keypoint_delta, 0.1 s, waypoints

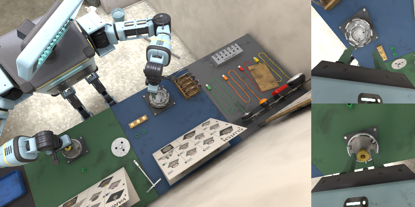R -478 957 132, -1 100 1, -87 0 -49, 43. L -11 871 423, 1 100 0, -21 0 -98, 58. Base. Camera 1053, -1 93 37, 100 1 0

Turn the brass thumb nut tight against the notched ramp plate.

R500499500456500531545501469 L500500500500500500499500500 B500500500
